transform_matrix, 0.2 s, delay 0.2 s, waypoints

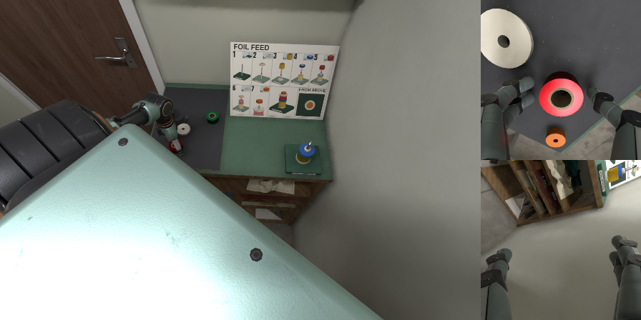R 164 -184 28, 77 36 -52, 57 -2 82, 126, tips 0 -75 146, 12 74 147, -12 74 147. L 327 563 31, 0 0 -100, -34 -94 0, 69, tips 0 44 146, 12 -42 147, -12 -42 147. Base. Head 39 61. Camera 101 43 822, 37 30 -88, 63 -78 0
right matrix: -0.284 0.566 0.774 0.164 0.933 -0.023 0.360 -0.184 0.222 0.824 -0.521 0.028; gripper: 0.126; thumb: 0.000 -0.075 0.146; index: 0.012 0.074 0.147; middle: -0.012 0.074 0.147
left matrix: 0.939 -0.344 0.000 0.327 -0.344 -0.939 0.000 0.563 0.000 0.000 -1.000 0.031; gripper: 0.069; thumb: 0.000 0.044 0.146; index: 0.012 -0.042 0.147; middle: -0.012 -0.042 0.147
base: 0.000 0.000 0.000
head: 0.680 1.070

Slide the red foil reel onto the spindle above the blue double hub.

right matrix: -0.286 0.558 0.779 0.164 0.932 -0.027 0.361 -0.185 0.222 0.829 -0.513 0.028
left matrix: 0.937 -0.351 -0.001 0.327 -0.351 -0.937 0.004 0.562 -0.003 -0.003 -1.000 0.031; middle: -0.012 -0.043 0.147
